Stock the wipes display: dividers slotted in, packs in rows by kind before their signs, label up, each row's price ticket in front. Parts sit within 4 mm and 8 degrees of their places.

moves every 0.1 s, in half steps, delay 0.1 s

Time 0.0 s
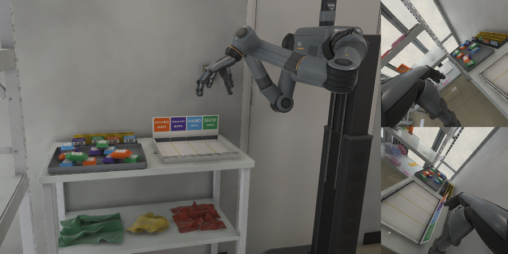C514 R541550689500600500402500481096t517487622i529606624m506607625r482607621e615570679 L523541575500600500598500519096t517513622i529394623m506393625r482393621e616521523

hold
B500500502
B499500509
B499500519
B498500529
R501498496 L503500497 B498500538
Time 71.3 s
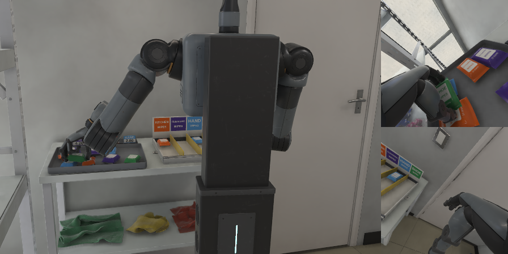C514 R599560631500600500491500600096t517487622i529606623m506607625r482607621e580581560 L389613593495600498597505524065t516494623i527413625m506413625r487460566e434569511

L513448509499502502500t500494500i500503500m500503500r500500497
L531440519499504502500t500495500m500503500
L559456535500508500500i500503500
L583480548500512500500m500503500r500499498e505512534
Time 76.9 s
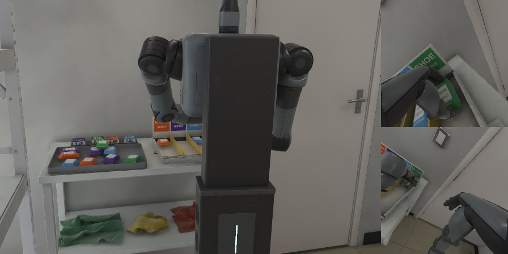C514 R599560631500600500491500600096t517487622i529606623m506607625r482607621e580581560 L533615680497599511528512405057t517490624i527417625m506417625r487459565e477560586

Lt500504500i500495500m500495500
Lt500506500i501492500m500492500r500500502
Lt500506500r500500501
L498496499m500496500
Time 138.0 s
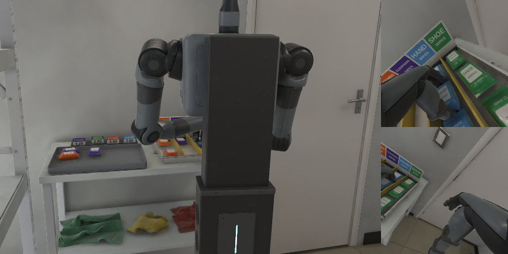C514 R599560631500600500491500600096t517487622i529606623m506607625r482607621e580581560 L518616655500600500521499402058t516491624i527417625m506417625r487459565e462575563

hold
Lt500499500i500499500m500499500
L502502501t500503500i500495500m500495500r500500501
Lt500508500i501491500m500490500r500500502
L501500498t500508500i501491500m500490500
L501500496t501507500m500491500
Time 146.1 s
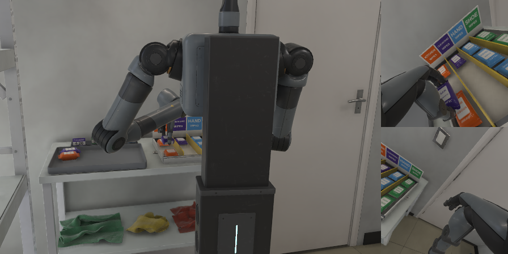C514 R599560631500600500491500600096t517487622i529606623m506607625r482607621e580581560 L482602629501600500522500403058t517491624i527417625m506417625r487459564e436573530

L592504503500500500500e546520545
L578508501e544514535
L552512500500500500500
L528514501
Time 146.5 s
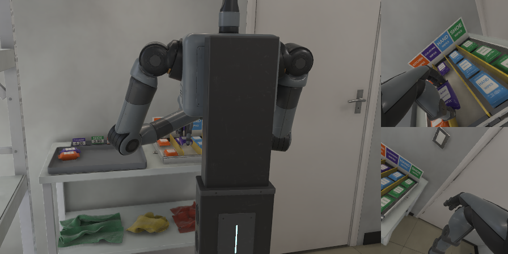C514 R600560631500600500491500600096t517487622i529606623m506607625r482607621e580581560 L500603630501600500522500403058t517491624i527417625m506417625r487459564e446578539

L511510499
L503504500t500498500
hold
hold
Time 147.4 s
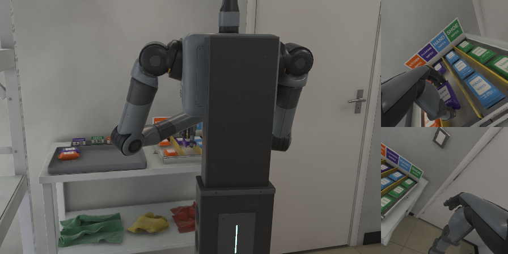C514 R599560631500600500491500600096t517487622i529606623m506607625r482607621e580581560 L503607630501600500523499403058t517491624i527417625m506417625r487459564e449578540

L500538494
L500532497
L500524500
L500512500
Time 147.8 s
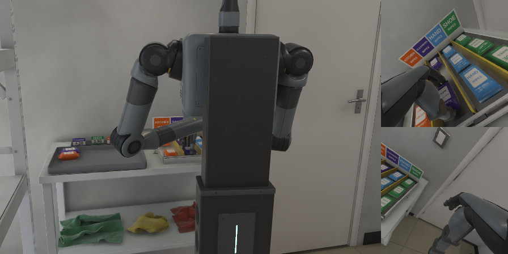C514 R599560631500600500491500600096t517487622i529606623m506607625r482607621e580581560 L503616629500600500524500403058t517491624i527417625m506417625r487459564e449579537

hold
hold
L500500500
hold
hold
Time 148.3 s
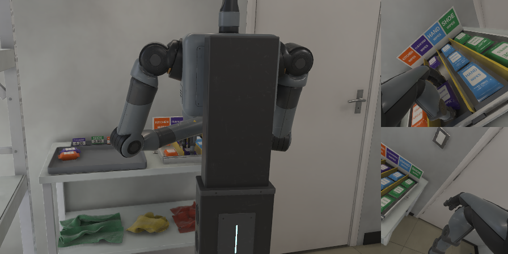C514 R599560631500600500491500600096t517487622i529606623m506607625r482607621e580581560 L503617629500600500524500403058t517491624i527417625m506417625r487459564e449579537

hold
Li500500499m500500499
L500500500t500501500i500497500m500497500r500500501
Lt500505500i501494500m500494500r500500502
Lt500505500i501493500m500493500
Lt500504500m500494500
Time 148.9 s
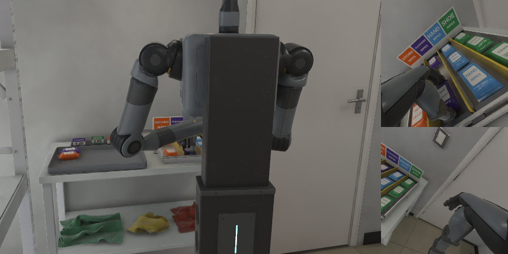C514 R599560631500600500491500600096t517487622i529606623m506607625r482607621e580581560 L503617629500600500524500403063t516494624i527414625m506414625r487459565e449579537

L501498498t501503500m500497500
L501482498t501501500
L498462499m500501500
L480442499500502500500e481492507
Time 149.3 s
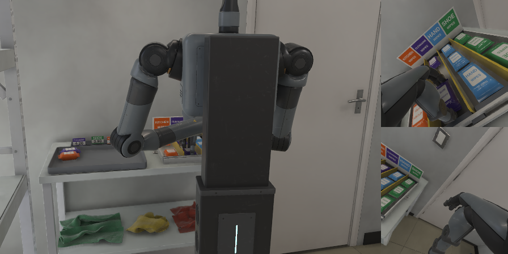C514 R599560631500600500491500600096t517487622i529606623m506607625r482607621e580581560 L503615629500600500524500403072t517497624i528409624m506409625r487459566e449579537

L456434496500508500500
L416454491499518502500
L383478486497528500500
L368492484498538499500
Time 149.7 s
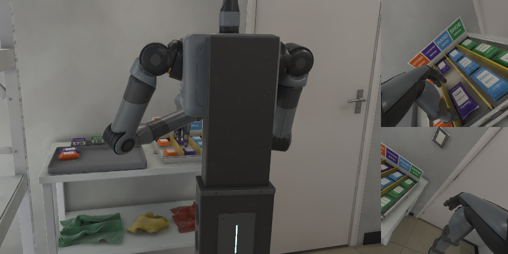C514 R600560631500600500491500600096t517487622i529606623m506607625r482607621e580581560 L490603627500600500514500401072t517497624i528409624m506410625r487459566e435572531

L368496484500546500500
L368498484500548500500
L371498484500550500500e405370457
L373500485500548500500
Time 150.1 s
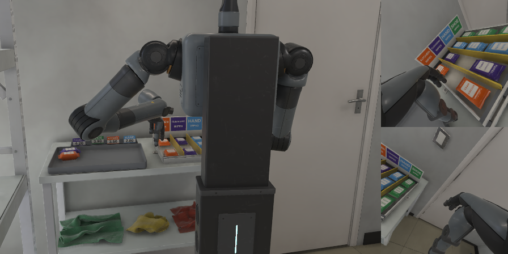C514 R599560631500600500491500600096t517487622i529606623m506607625r482607621e580581560 L461603624500600500481500402072t517497624i528409624m506410625r487459566e413549519

L376500485498548499500
L377498486498546499500e457380507
L377496489500544500500e481434507
L377500486498546499500e494480510
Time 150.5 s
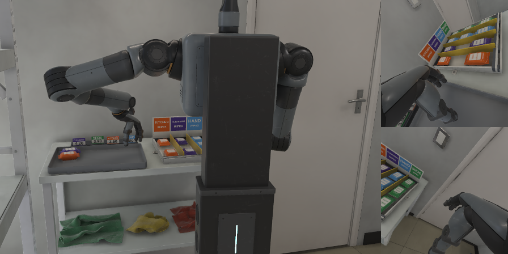C514 R599560631500600500491500600096t517487622i529606623m506607625r482607621e580581560 L437603622500600500451500413072t517497624i528409624m506410625r487459566e404528519

L374498484498548499500e499508520
L371498484498550499500e502528531
L371500484498550499500
L373500485498546499500
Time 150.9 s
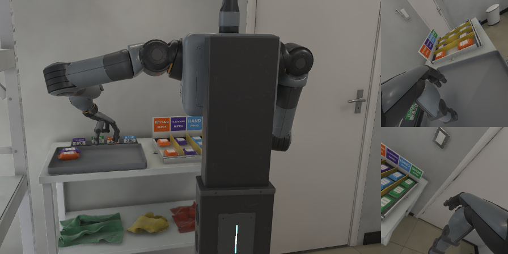C514 R599560631500600500491500600096t517487622i529606623m506607625r482607621e580581560 L406602619500600501422500438072t517497624i528409624m506410625r487459566e404530525

L376502485497540500500
L391506485497530500500
L411514487497518500500
L443522490
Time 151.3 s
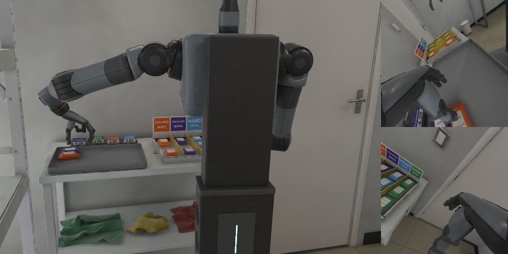C514 R599560631500600500491500600096t517487622i529606623m506607625r482607621e580581560 L383602616501600501409501458072t517497624i528409624m506410625r487459566e405533537

L471526494496504502500
L490520497
L498508499
hold
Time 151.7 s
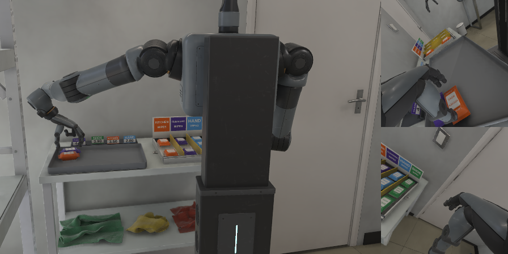C514 R599560631500600500491500600096t517487622i529606623m506607625r482607621e580581560 L374606615501600500408501462072t517497624i528409624m506410625r487459566e407536547

hold
hold
L498518499t499501500i500499500m500498500
L497536500502502501500t499506500i501494500m500493500
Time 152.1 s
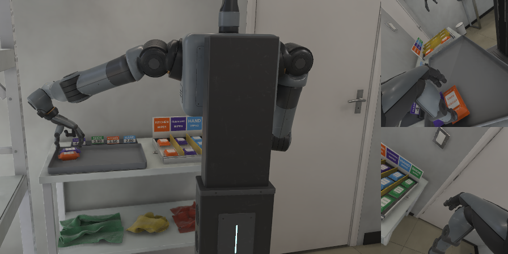C514 R599560631500600500491500600096t517487622i529606623m506607625r482607621e580581560 L374607615500600500408500462072t517497624i528409624m506410625r487459566e407536547

L497544500
L497540500
L500534500
L500524500
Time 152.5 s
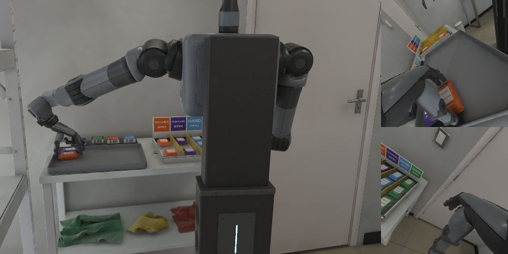C514 R599560631500600500491500600096t517487622i529606623m506607625r482607621e580581560 L374617615500600500407500463084t516503624i528403625m506403625r487459566e410539553

L501512498
hold
hold
hold
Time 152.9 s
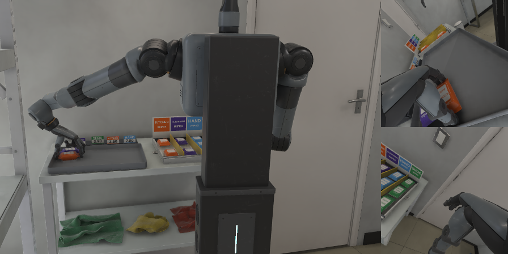C514 R599560631500600500491500600096t517487622i529606623m506607625r482607621e580581560 L374618615500600500407500463084t516503624i528403625m506403625r487459566e410540554

Lt501500500
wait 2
L499500502t500496500i499506500m500505500
L497500503t500490500i499512500m500511500
L499500504t500489500i499511500m500512500
Lt500491500i499505500m500505500
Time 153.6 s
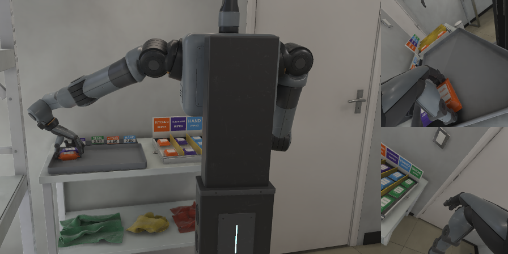C514 R599560631500600500491500600096t517487622i529606623m506607625r482607621e580581560 L373618615500600500407500463070t517497624i527412625m506410625r487459566e411540555

Lt500497500i500503500m500504500
Lt500497500
Lt500499500
L500498500t500496500i500503500m500503499r500500497
L500482500t500496500i500504500
L502464501r500500497
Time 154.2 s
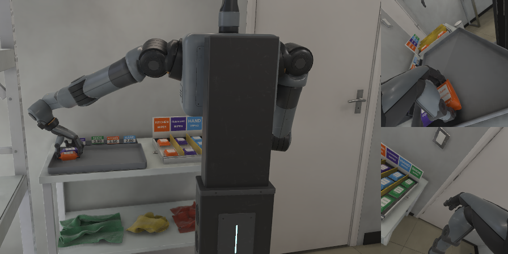C514 R599560631500600500491500600096t517487622i529606623m506607625r482607621e580581560 L373618615500600500407500463061t517493624i527415625m506415625r487459566e411540555

L513442503500496500500t500495500i500503500m500503500r500500497e476478448
L532432509500492500500i500503500r500500497e474470430
L568446516500480500500
L600468525500468500500t500497500r500499498
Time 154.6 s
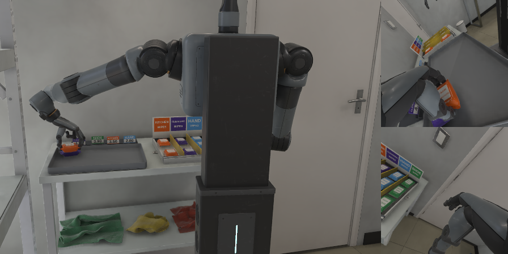C514 R599560631500600500491500600096t517487622i529606623m506607625r482607621e580581560 L376607617499600500408499460057t517491624i527418625m506417624r487459562e406536545

L619486531501458498500r500499500
L623494535501450498500t500498500r500500501
L623500535501444498500t500499500r500501502e494468452
L623500535501444498500r500501502e494466471
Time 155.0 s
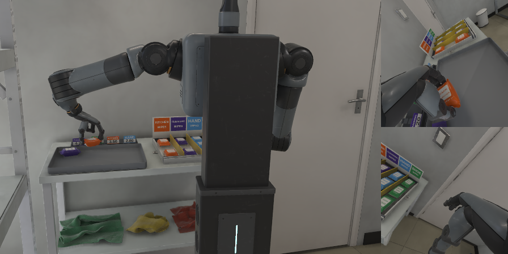C514 R599560631500600500491500600096t517487622i529606623m506607625r482607621e580581560 L399603622499600499424498435056t517491624i527418625m506418624r487458561e404531528

L619500534503446500500i500501500m500501500r500500502e496478486
L614500533503448500500t500499500r500500502e502508494
L616500531503450500500r500500502e517558499
L617498535503448500500
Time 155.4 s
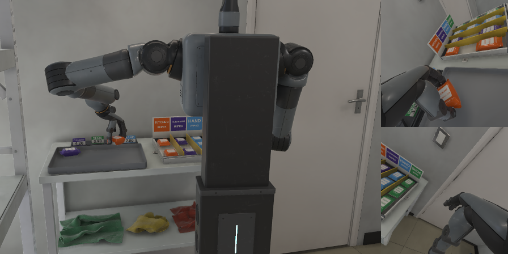C514 R599560631500600500491500600096t517487622i529606623m506607625r482607621e580581560 L428603630499600498460498408058t517492624i527418625m506418624r487459563e404531524

L619498537503446500500
L619498537503444500500r500500501
L619498537504448501500
L617496535504456501500
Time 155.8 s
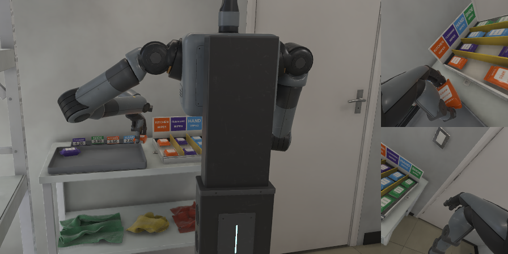C514 R599560631500600500491500600096t517487622i529606623m506607625r482607621e580581559 L450603636500600498494498400058t517492624i527418625m506418624r487459565e413551529

L603500531502468501500
L585504523500480500500
L559510517500490500500
L535516509t500497500
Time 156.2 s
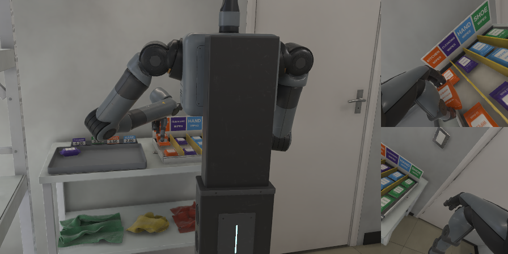C514 R600560631500600500491500600096t517487622i529606623m506607625r482607621e580581559 L475603643500600500520500402058t517492624i527418625m506418624r487459565e431568543

L516514503r500500499
hold
Lt500498500
hold
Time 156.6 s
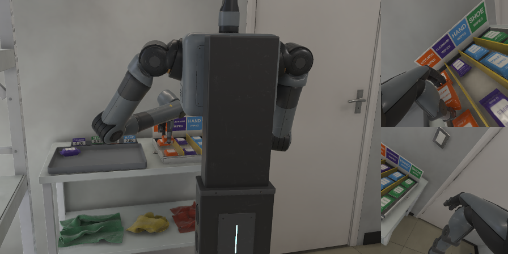C514 R599560631500600500491500600096t517487622i529606623m506607625r482607621e580581559 L478606643500600500520500402058t517492624i527418625m506418624r487459564e432569544

hold
Lr500500501
hold
hold
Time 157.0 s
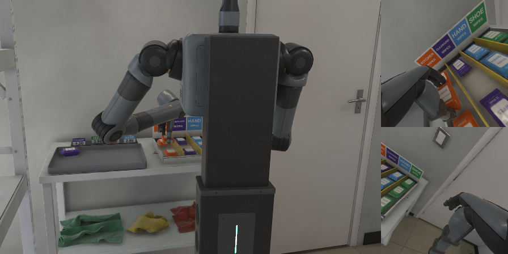C514 R599560631500600500491500600096t517487622i529606623m506607625r482607621e580581559 L478606643500600500520500402058t517492624i527418625m506418624r487459565e432569544

L500518500500498500500
L501536498
L500542500
L499538504
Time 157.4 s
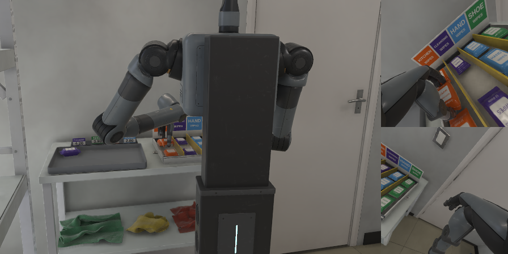C514 R599560631500600500491500600096t517487622i529606623m506607625r482607621e580581559 L478610643500600500521500402058t517492624i527418625m506418624r487459565e433570543

L499530507501498498500
L498520509
L498512506e496498505
hold
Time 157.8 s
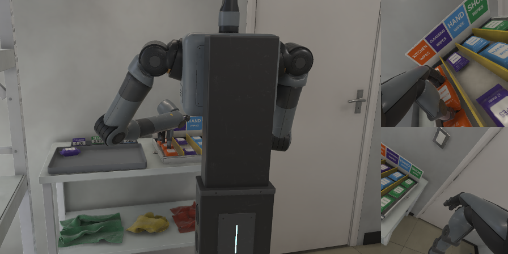C514 R599560631500600500491500600096t517487622i529606623m506607625r482607621e580581559 L477616645501600500522500402058t517492624i527418625m506418624r487459565e435571543

hold
hold
hold
L501500498t500499500i500499500m500499500
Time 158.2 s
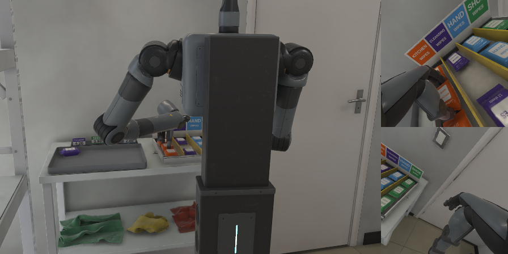C514 R599560631500600500491500600096t517487622i529606623m506607625r482607621e580581560 L477616645501600500522500402058t517492624i527418625m506418624r487459565e434570544

L501502498t500503500i500495500m500495500r500500501
L501502498t500507500i501490500m500490500
L500502497t500508500i501490500m500489500r500500501
L501500496i501492500m500491500
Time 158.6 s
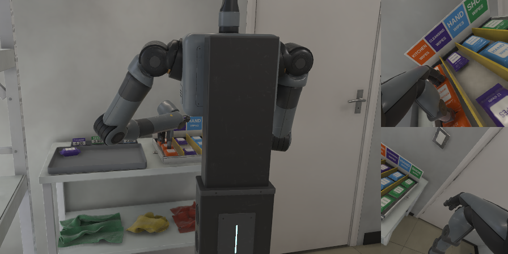C514 R599560631500600500491500600096t517487622i529606623m506607625r482607621e580581560 L477617645501600500522500402072t516498624i528409625m506409624r487459566e434570543

L502500494i500497500m500494500
L501500496i500499500m500496500
L501498498
L500482500
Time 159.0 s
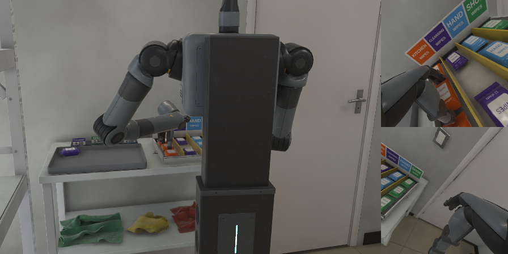C514 R599560631500600500491500600096t517487622i529606623m506607625r482607621e580581560 L478617644501600500522500402080t516501624i528406625m506404625r487459566e434570543

L497462500
L479442497500496500500m500501500
L453434494500488500500m500502500
L417452489499470502500
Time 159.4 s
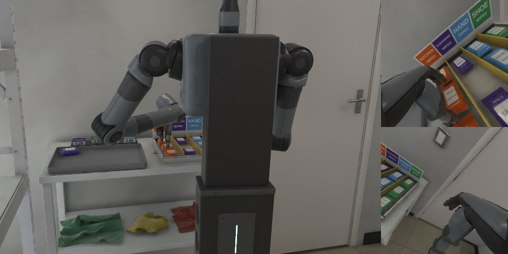C514 R600560631500600500491500600096t517487622i529606623m506607625r482607621e580581560 L475607644501600500524500403080t516501624i528406625m506403624r487459566e432569543

L390476484499452502500m500502500e484492473
L378492482500440500500e491496471
L380496483502436501500e500502479
L381500485500434503500e506506490
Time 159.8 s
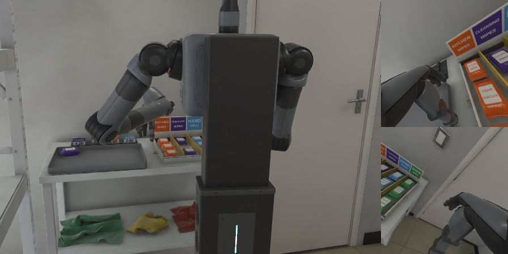C514 R599560631500600500491500600096t517487622i529606623m506607625r482607621e580581560 L451602640501600500557500418079t516501624i528406625m506406624r487459566e429568537

L382500483499434502500e508506499
L382500483499432502500e508506509
L382500483500432503500e507504517
L383500486500434503500e506502524
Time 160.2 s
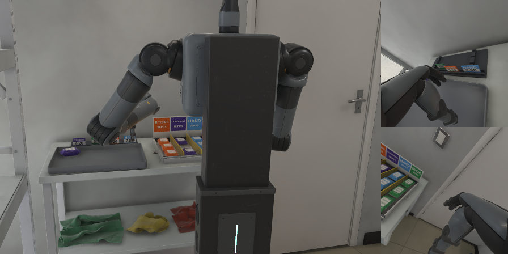C514 R599560631500600500491500600096t517487622i529606623m506607625r482607621e580581560 L426602637500600500589500455079t516501624i528406625m506406624r487459566e430569536

L381500485499434502500e504498532
L381498485499432502500e502494541
L382500483500434503500e498490546
L381500485500438503500e492484549
